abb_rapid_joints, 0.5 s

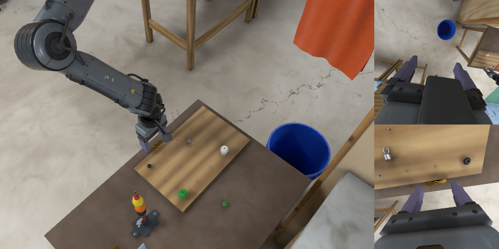R joints 59 70 -122 110 -32 -28 -64, 227 -380 38, 0 0 -100, 2 -100 0, 70. L joints 139 -9 130 78 74 52 -149, 541 374 592, 0 0 -100, 0 -100 0, 94. Torso joints 646. Base. Camera 710 -742 1040, -37 40 -84, 74 68 0
T_ROB_R: MoveAbsJ [59.2,70.4,-122.3,110.5,-31.7,-27.7,-63.7], vmax, fine, tool0;
T_ROB_R: g_MoveTo 70.1;
T_ROB_L: MoveAbsJ [138.7,-9.4,129.5,78.1,74.2,52.5,-148.7], vmax, fine, tool0;
T_ROB_L: g_MoveTo 94.0;
Set_torso [646.2];
Set_base [0.0,0.0,0.0];

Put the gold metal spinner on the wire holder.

T_ROB_R: MoveAbsJ [57.9,69.1,-122.4,108.8,-30.2,-27.4,-63.6], vmax, fine, tool0;
Set_base [0.0,0.2,0.0];
